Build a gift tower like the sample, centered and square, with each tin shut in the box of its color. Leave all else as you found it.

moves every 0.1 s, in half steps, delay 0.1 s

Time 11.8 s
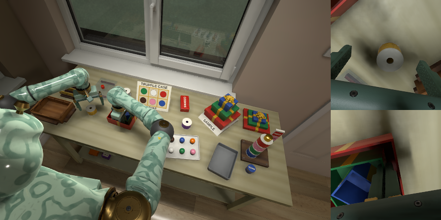C552 R454706388500600500465500406002e506646338 L409695406500600500407500464110e354641359

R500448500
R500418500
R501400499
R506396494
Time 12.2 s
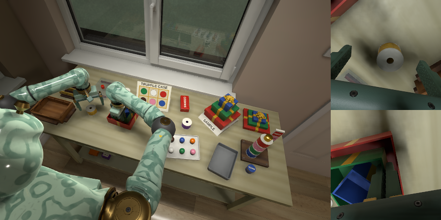C552 R454696388500600500465500406004e507640339 L409695406500600500407500464110e354641359

R518416479
R538448459
R557478436499494501500
R574494419499484501500
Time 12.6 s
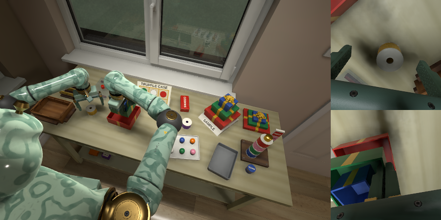C552 R458680384500600501465501406002e514629338 L409695406500600500407500464110e354641359

R573502417500470500500
R561504429499454499500
R549502442499444499500
R541504453497440500500
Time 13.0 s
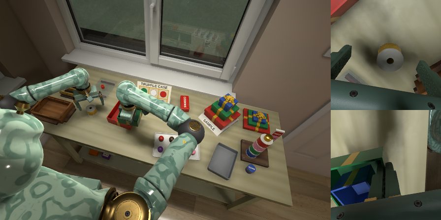C552 R472679369499600501484501401002e532630328 L409695406500600500407500464110e354641359

R536508457500440500500
R532516461500440500500
R531528466500440500500
R527548470499440499500e522552466
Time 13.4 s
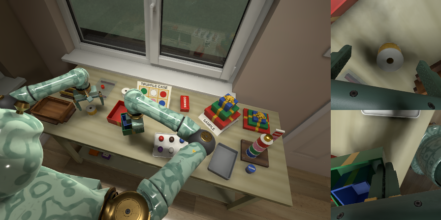C552 R479681360499600501527501404002e540635320 L409695406500600500407500464110e354641359

R520568477500448500500
R508584486500458500500
R503580494500470500500
R500562497500478500500
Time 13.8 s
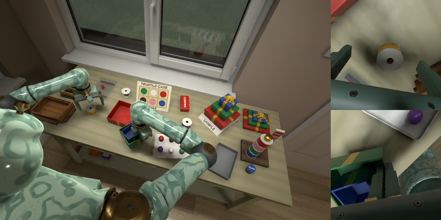C552 R484694355499600500561500421002e543646314 L409695406500600500407500464110e354641359

R500536497501488501500
R500514497
hold
hold
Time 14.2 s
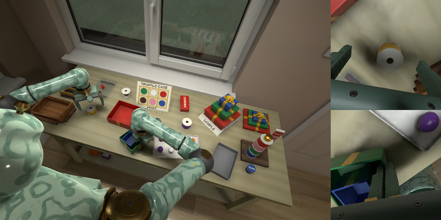C552 R484704355499600500569500427002e542653312 L409695406500600500407500464110e354641359

R500510500500498500500
R500518500
R500514500
hold
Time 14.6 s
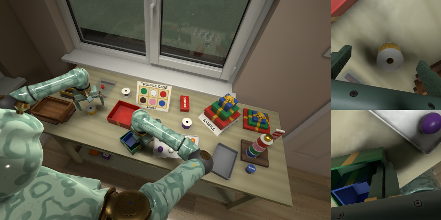C552 R484706355499600500570500428002e542654311 L409695406500600500407500464110e354641359

hold
R499500499500500500511
hold
hold
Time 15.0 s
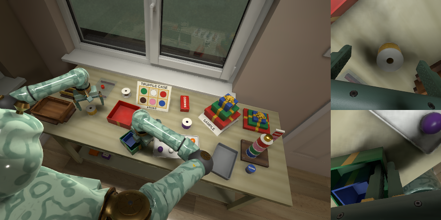C552 R484706355499600499569500428013e542654311 L409695406500600500407500464110e354641359

R501500499
R501496499 L496496499500502500500
R500480500 L483488495500512500500
R503460503500502500500 L465478490500524500500
R513432510500510500500 L439462482500542500500
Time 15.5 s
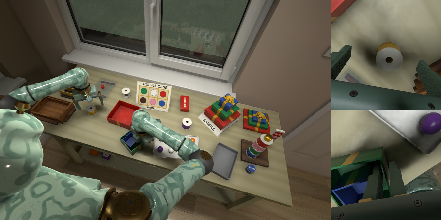C552 R484705355499600499569500428013e542654311 L408694406500600500405500467110e352640359

R526410520499518499500 L423454478500556500500
R537400531499524499500 L430458480500550500500
R548402539500526500500 L449470486499536501500
R561414546501526499500 L473484493499520501500
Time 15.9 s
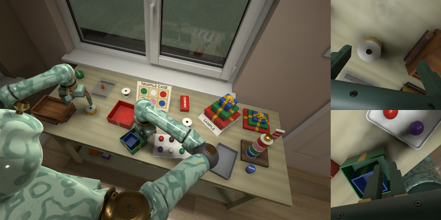C552 R488689359499600499561500421013e545642314 L394686403500600501400500500110e339638356

R564430549501524499500 L491494497
R553452540500520500500 L500498497
R536468529500514500500
R520484514
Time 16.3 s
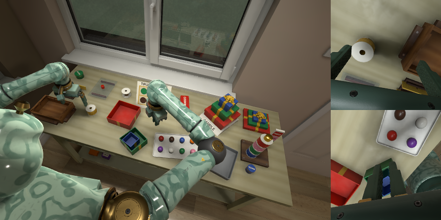C552 R501674368499600500547500411013e547632313 L391684402500600500400499509110e336637355

hold
hold
hold
B500498500
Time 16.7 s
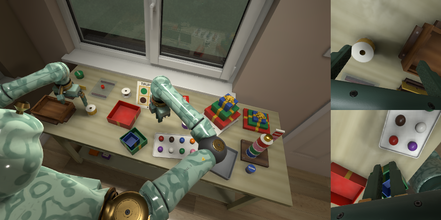C552 R503672370499600500544500410013e547631314 L391684402499600500400499509110e336637355

B501494500
B503487500
B504480501
B505473501
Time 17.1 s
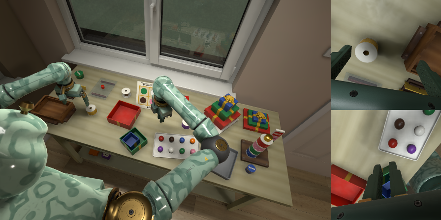C552 R506672370499600500544500410013e549631314 L394684402500600500400500509110e339637355

B507466501
B508460501
B509455501
B510450501
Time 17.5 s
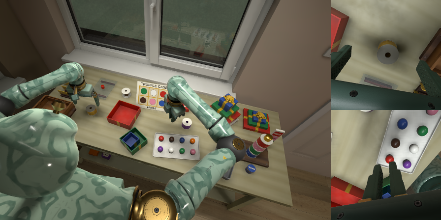C552 R521672371499600500545500410013e563631315 L409684403500600500400500508110e352637355

B511444501
B512439502
R503500500 B512436502
B513433502
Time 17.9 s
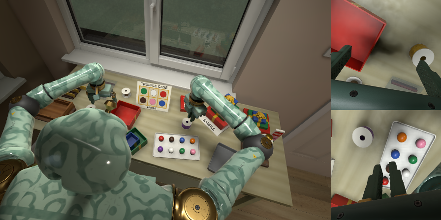C552 R545672373499600500545500411013e586631316 L433684404499600500400499508110e375637356

B514429502
B515427502
B514426502
B514426502
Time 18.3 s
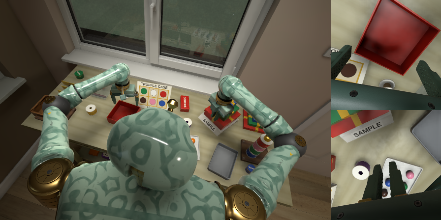C552 R575672375499600500545500411013e615631319 L462684405499600500400499507110e404637357

B514426502
B515427501
B514429501
B514431502
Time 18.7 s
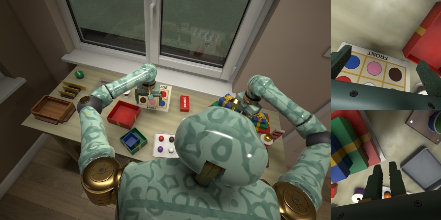C552 R606672377499600500546500411013e646631321 L493684407499600500400499507110e435637358

B513433502
B513436502
B512440501
B511445501
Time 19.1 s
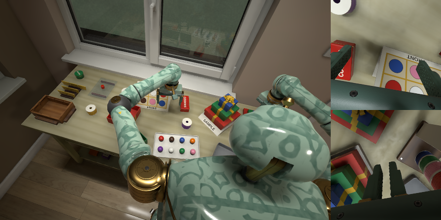C552 R633672379499600500546500411013e674631323 L520684408499600500400499506110e463637360

B509451501
B508456502
B508461501
B507468501
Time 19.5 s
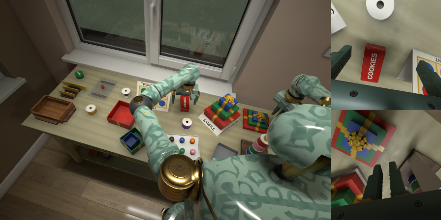C552 R653672381499600500547500412013e696631325 L540684409499600500400499506110e484637361

B505475500
L496500499 B503482501
B502489500
hold
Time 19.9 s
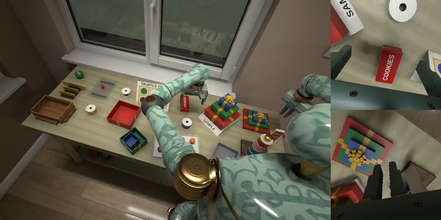C552 R663672382499600500547500412013e707631326 L549684410499600500400499506110e496637361

hold
hold
hold
hold
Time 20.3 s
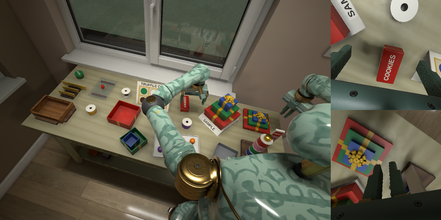C552 R663672382499600500547500412013e708631326 L550684410499600500400499506110e497637361

hold
hold
L494508509500500500471
L488522524
L478540543
